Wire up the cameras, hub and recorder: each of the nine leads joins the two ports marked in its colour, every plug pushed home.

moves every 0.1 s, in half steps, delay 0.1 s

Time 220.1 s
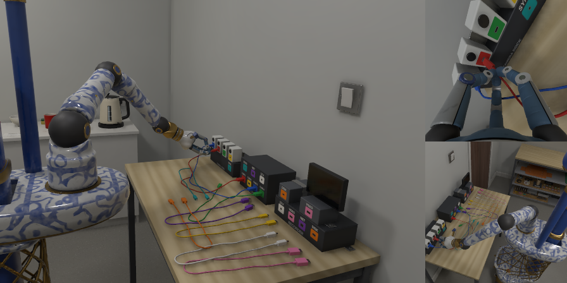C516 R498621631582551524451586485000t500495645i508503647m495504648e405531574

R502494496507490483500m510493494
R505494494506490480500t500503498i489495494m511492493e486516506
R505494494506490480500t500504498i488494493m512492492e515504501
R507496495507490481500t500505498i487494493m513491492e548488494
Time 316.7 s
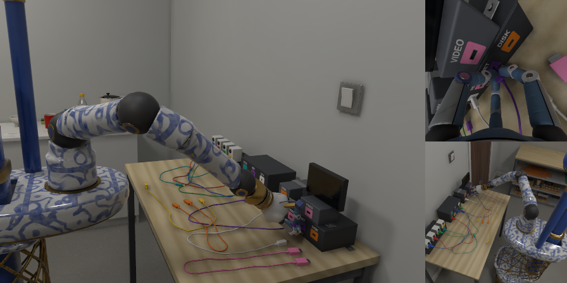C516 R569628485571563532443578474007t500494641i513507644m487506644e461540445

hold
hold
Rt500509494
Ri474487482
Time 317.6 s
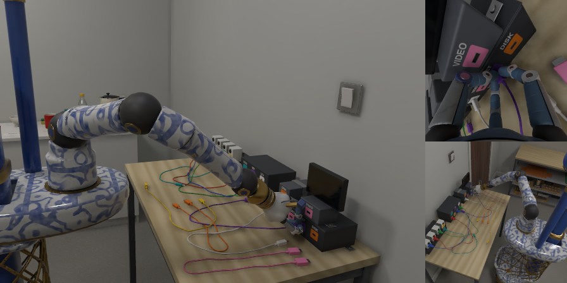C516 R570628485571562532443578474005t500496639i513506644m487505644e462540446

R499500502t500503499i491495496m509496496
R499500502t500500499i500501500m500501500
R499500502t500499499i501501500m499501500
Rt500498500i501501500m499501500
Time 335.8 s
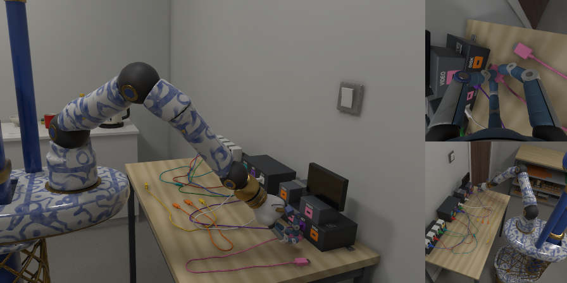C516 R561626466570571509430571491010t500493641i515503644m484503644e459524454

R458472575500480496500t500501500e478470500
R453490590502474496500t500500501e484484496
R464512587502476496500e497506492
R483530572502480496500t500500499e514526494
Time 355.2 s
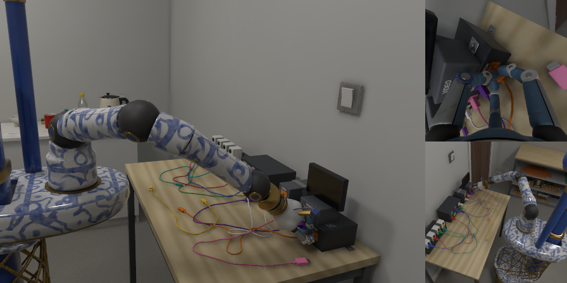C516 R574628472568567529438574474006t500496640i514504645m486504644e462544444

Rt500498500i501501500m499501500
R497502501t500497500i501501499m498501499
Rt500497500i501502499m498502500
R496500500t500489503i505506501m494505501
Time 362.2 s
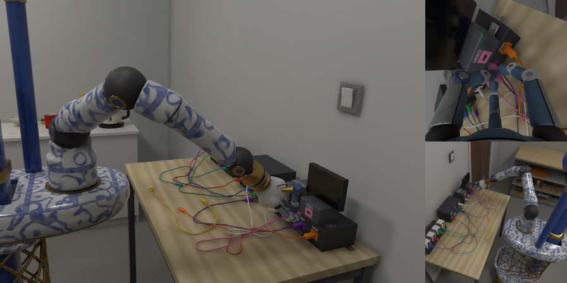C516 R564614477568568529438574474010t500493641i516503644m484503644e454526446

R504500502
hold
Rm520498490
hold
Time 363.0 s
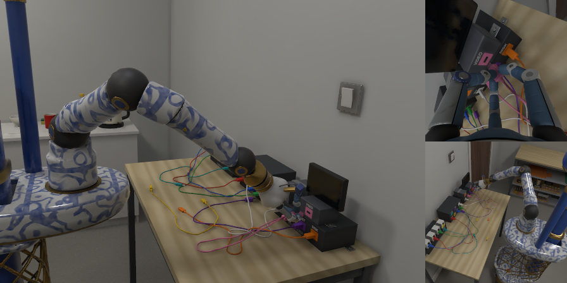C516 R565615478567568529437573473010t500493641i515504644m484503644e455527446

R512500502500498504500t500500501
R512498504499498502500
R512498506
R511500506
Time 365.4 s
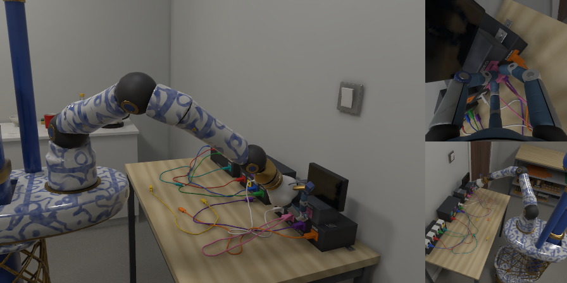C516 R570614479565570529436572472009t500495639i516505644m485505644e459530449

Rt500504498i475490485m524490486
R512500511t500505497i474489484m525489485
R514500512
R515502510t500505497
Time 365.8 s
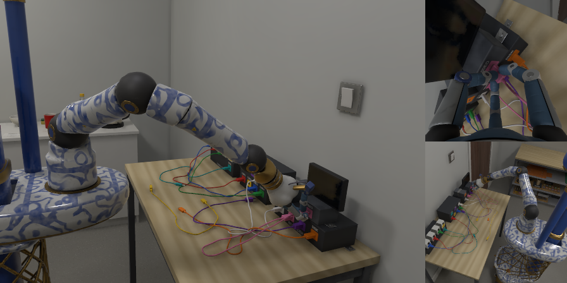C516 R570614479566570529436572472009t500496639i515505644m485505644e459529450

hold
hold
hold
R509502509
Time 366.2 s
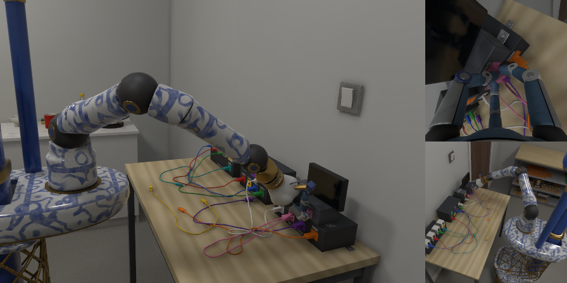C516 R571614480566570529436572472008t500496639i515505644m485505644e460530450

R511504510
hold
hold
R503502506t500503498i480491489m520492489
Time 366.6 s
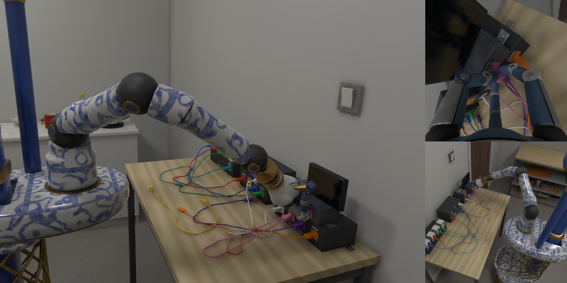C516 R571614480566570529436572472008t500497639i515505644m485505644e460530450

R499500502t500501499i493497497m507497497
R497500501t500500499i500501500m500501500
Rt500499500i501501500m499501500
R499500502t500498501i500501500m498502500
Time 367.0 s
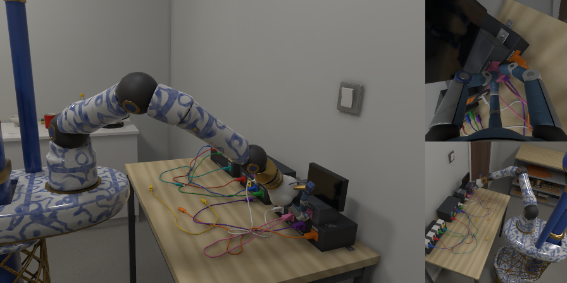C516 R571614480566569529437572472009t500496638i517505645m484505644e460529450

R497500501t500497501i500501500
R496500500t500491502i503504500m495504500
R495498497t500486505i505507501m495505502
R489494494t500485506i506509501m496505502
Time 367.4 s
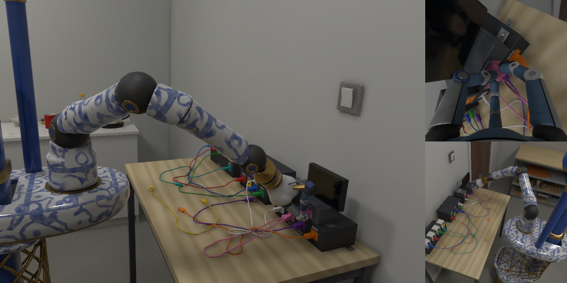C516 R570614480566569529437572472018t500490640i520507645m481508644e459529449

R483488493t500488505i503506501m497504502
R480476492t500492503i501502501
R474466489m499502501
R468476488t500497501
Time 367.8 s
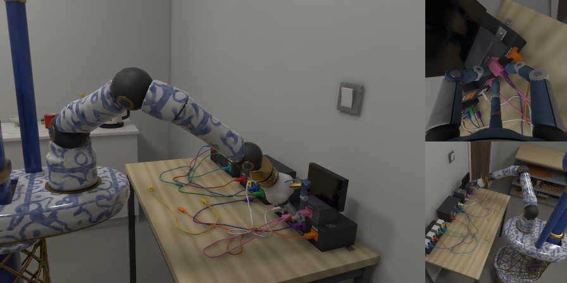C516 R566611478566569529437572472036t500476646i524514646m477512646e454524448

R464492488t500501500i498499500m502500500
R446504492501488503500i497498499m503498499e458504455
R425506501501472503500t500510497i488493495m513493495
R413508515501452503500t500500501i499500500m501499500
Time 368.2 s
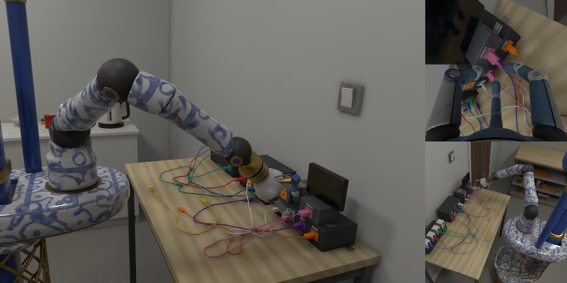C516 R558609476565570531437572470034t500475646i522513646m478512646e448523443

R411510532501436503500t500507497i491495496m510495496
R411510541502428501500t500496502i504502503m495503503
R410510548502422501500m496502502
R411510549501420503500e494566472
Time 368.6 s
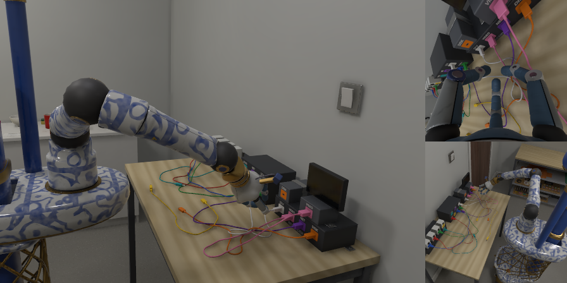C516 R538610482546570555455571446020t500481645i515509644m486508644e437534428

R411510550501420503500e510560485
R411508549501422503500
R411508550501420503500
R412508551501420503500
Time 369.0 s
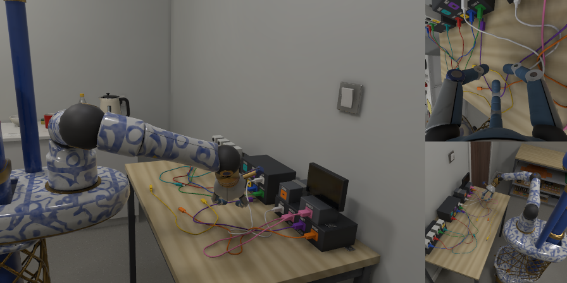C516 R515612494504571571497571429030t500477647i520511647m480511647e439545425

R411510553501422503500e545524521
R418514550501428503500e546524524
R429522542501436503500e548518529
R450538530499454502500e539520525
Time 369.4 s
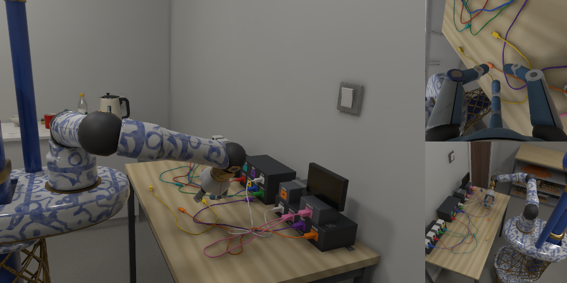C516 R498614504471571564531571436030t500477647i520511647m480511647e446549428

R473548517499474502500e525530513
R487542507
R496530503500496500500
R499516502
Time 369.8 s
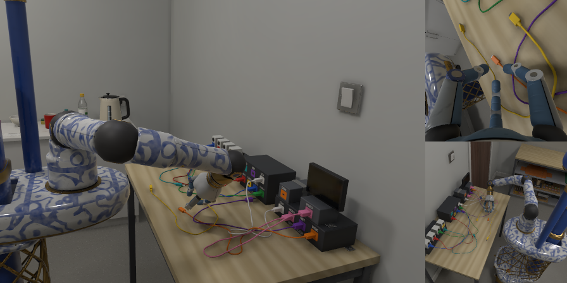C516 R490623508456570556544571445030t500477647i520511647m480511647e452554432

hold
hold
hold
hold
R489504512
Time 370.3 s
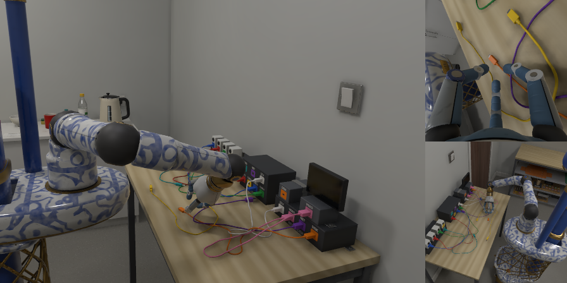C516 R490625508456571555544571445030t500477647i520511647m480511647e452555432

R475510526
R465518536
R464526540500498500500e504510502
R474528529e503520499
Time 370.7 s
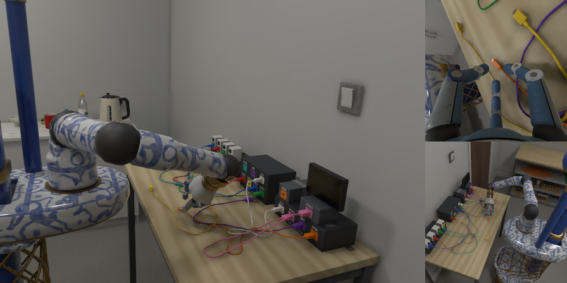C516 R485628513456571555544571445030t500477647i520511647m480511647e452554432

R486526513e503520499
R495520504e504510502
R499512502
R500506500
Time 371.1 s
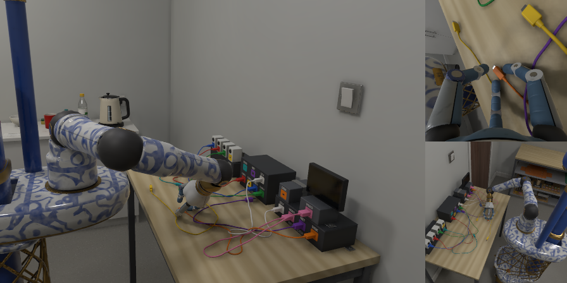C516 R482633517455571555545571445029t500477647i520510646m480510646e453558432

Ri501503501m500503501
Ri501504501
Ri501505501m499505501
Rt500504500i498503501m502502501
R500506500t500509500i493499501m507499501
Rt500512500i490497501m510497501
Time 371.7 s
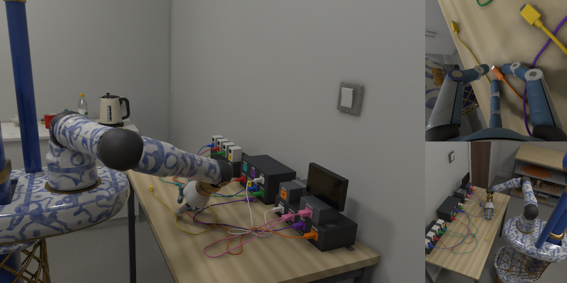C516 R482633517456571555545571445024t500480647i518508646m482508646e453558433

R498506499t500503498i497501499m504501499
R498506499t500507497i491498496m509497496
Rt500510494i487495492m514495492
R500504500t500512495i484494492m516494492
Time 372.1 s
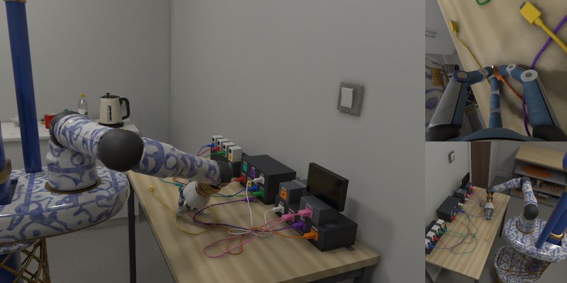C516 R482634517456571555545571445011t500487645i513504645m487504645e453558433

hold
hold
R500496500
R500490500
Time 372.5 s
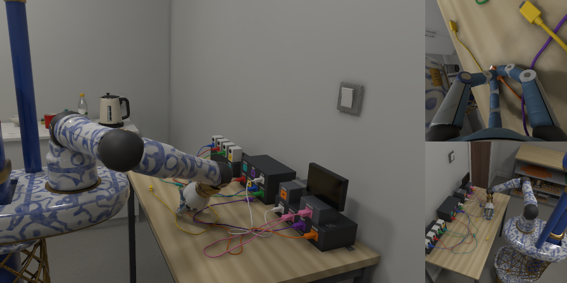C516 R482635517455571555545571445004t500495642i513502644m488502645e454558433

R500476500m515496492
R500466500
R500464500e493484496
R500468500
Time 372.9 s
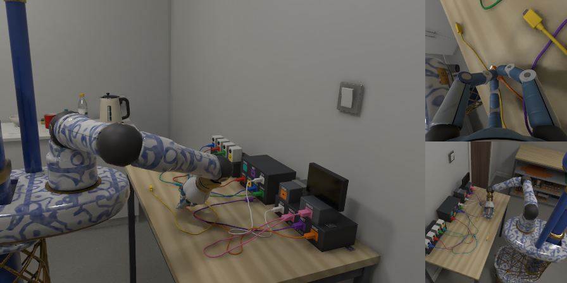C516 R482629517456571555545571445004t500495642i513502644m488502645e453555432

R500482500
Ri485497492
hold
hold
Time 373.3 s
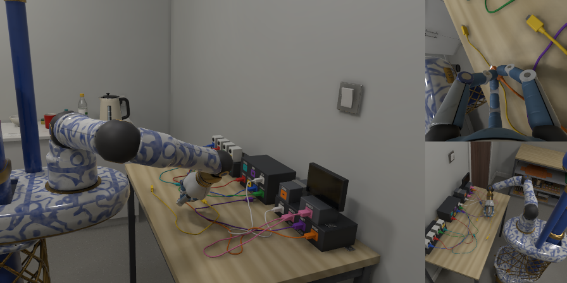C516 R482626517456571555545571445004t500495642i513502644m488502645e452553432

Rt500502499
R495498497
R489498492
R476496481500498500500m516497492
R464494470500496500500
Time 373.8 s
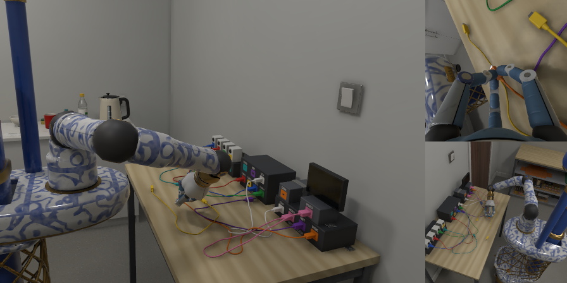C516 R480626516455571555545571445004t500495642i512502644m488502645e451553431

R458490460500494500500i484497493e457494471
R456486454
R463480449501498503500
R477474445501500503500i484497492
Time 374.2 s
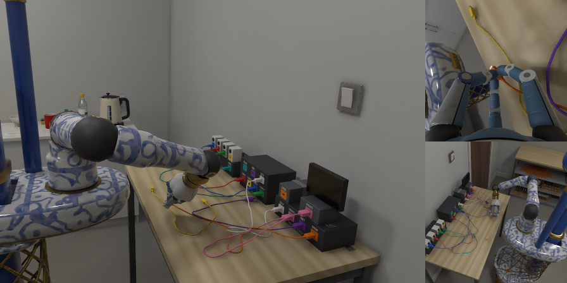C516 R470622505454571554547571447004t500495642i513502645m488503645e439549424

R488470442499502502500
R493470444499504502500e456482484
R496474455500504500500e463494485
R498482470e477494492
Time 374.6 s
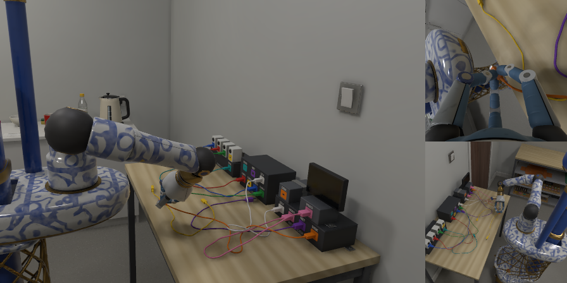C516 R468616493456571555545571445004t500495642i513502645m488503645e429546420

R499490484
R499496493499500502500
hold
hold
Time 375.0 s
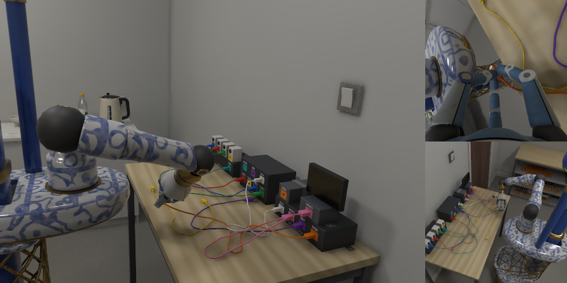C516 R468615491455571555545571445004t500495642i513502645m488503645e428545420

hold
R514498503500512500500i483498492
R532494508500524500500
R556488514502544501500e490496497
R577482520502562501500e484492496
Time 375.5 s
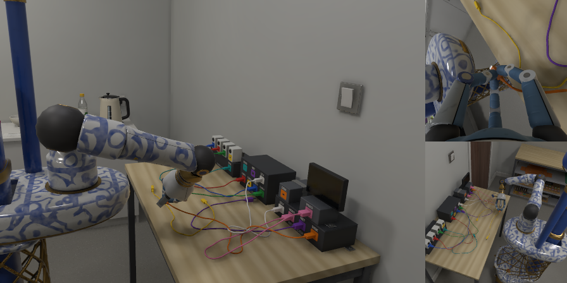C516 R472614492460571559540571442004t500495642i512503645m488503645e428544420

R592480523501572498500i483497491e481486497
R599478527501580498500e483474502
R599476527503582499500e487464507
R602476526502582496500
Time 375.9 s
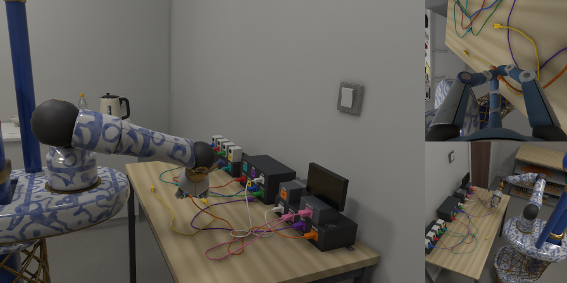C516 R494609498499570572500572430004t500495642i512502645m488503645e425539421

R602478529502582496500
R602476529502584496500
R602476529500584496500i483498491
R600476530500582496500
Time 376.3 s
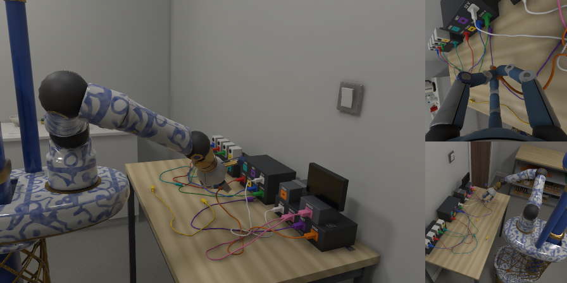C516 R515605503536569563465573441004t500495642i512502645m488503645e429525428

R596474528501578494500
R585476522499568493500
R568490508499548493500
R548512498498528495500
